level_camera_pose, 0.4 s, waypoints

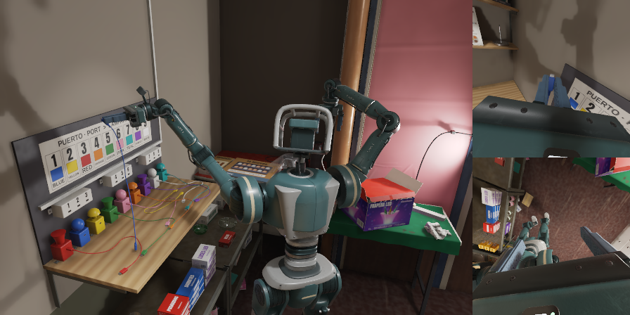R 440 413 1483, 0 100 0, 96 0 29, 110. L -451 272 1095, -84 8 -54, -54 0 84, 12. Base. Camera 827, 0 35 94, 100 0 0
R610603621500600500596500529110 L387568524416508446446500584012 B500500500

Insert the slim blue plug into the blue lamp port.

L387571525416508446446500584000
